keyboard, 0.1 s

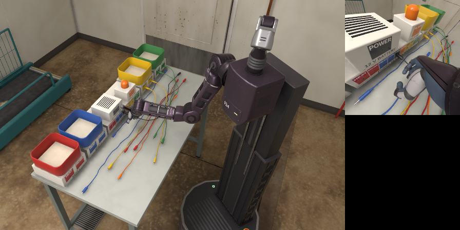R -201 1192 1159, -41 90 -14, 10 19 98, 13, tips 14 21 91, 14 57 92, 6 36 62, -9 34 55, -18 33 50. Base. Camera 1262, 3 70 71, 100 -4 0

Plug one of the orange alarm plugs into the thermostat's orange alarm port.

> a1 r1 s24 i1 q5
